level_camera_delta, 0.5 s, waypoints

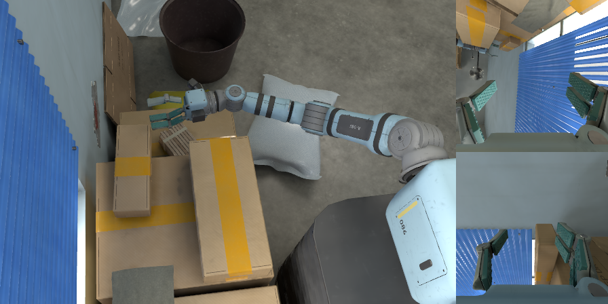R -133 1033 656, -97 0 -25, 0 100 0, 88. L 52 792 -46, -64 38 67, -71 6 -71, 120. Camera 1773, 6 88 46, 100 -7 0

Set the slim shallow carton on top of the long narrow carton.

R490536477500487500500 L500500500
